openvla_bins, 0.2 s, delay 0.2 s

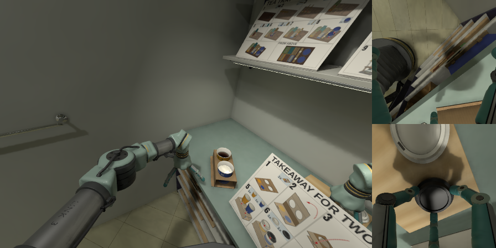R 608 367 578, 0 84 55, -60 44 -67, 69, tips 0 -42 146, 38 22 146, -37 21 146. L -17 268 729, 0 84 55, -16 -54 82, 142, tips 0 109 127, 93 -54 131, -95 -55 129. Base. Camera 655, 0 -84 -54

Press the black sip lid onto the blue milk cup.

126 111 120 128 115 118 97 128 128 128 128 128 128 128 128 128 128 128 128 128 128 128 255 128 128 128 128 128 128 128 128 128 128 128 128
